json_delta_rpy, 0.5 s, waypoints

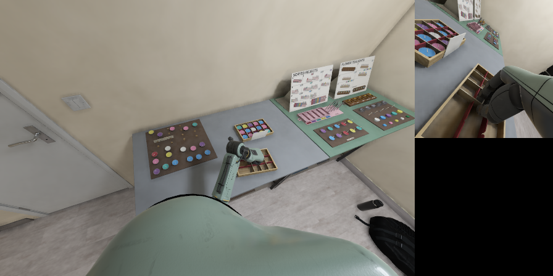R 394 -415 882, 0 -9 -100, -13 -99 9, 0, tips 19 47 148, 30 63 150, 9 62 150, -14 52 68. Base. Head -20 52. Camera 101 -26 1635, 58 -21 -79, -34 -94 0

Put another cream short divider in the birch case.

{"arm": {"position": {"x": 0.4, "y": 0.8, "z": -5.1}, "thumb": {"thumb_x": -0.1, "thumb_y": 7.1, "thumb_z": -2.0}, "index": {"index_x": -1.0, "index_y": -3.0, "index_z": -1.0}, "middle": {"middle_x": -1.0, "middle_y": -4.0, "middle_z": -2.0}, "ring": {"ring_x": 0.0, "ring_y": 0.1, "ring_z": 0.0}}, "base": {"forward": 0.0, "left": 0.0, "turn_left": -0.1}, "head": {"pan": 0.1, "tilt": 0.0}}
